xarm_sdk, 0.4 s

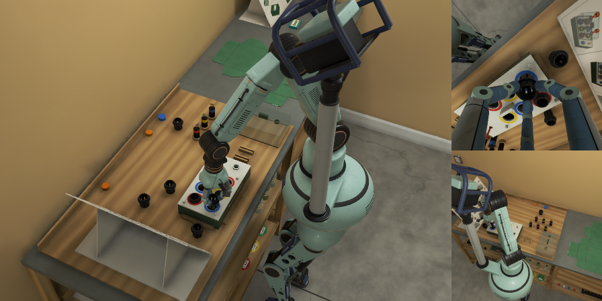R 260 311 996, 1 0 -100, 91 41 1, 30, tips 0 -22 146, 20 12 147, -19 13 147. Base. Camera -213 1238 2313, 29 -63 -72, -90 -44 2
arm.set_servo_cartesian([259.8, 311.3, 996.0, 179.5, 0.2, 114.2])
arm.set_gripper_position(177)
arm.move_thumb(0.0, -21.6, 146.0)
arm.move_index(20.4, 12.3, 146.7)
arm.move_middle(-19.2, 12.7, 146.6)
base.move(0.0, 0.0, 0.0)

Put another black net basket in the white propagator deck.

arm.set_servo_cartesian([262.9, 308.3, 993.2, 179.0, -0.5, 114.2])
arm.set_gripper_position(90)
arm.move_thumb(0.0, -9.6, 141.1)
arm.move_index(2.7, 4.1, 137.8)
arm.move_middle(-3.8, 0.9, 137.6)
base.move(0.0, 0.2, 0.0)
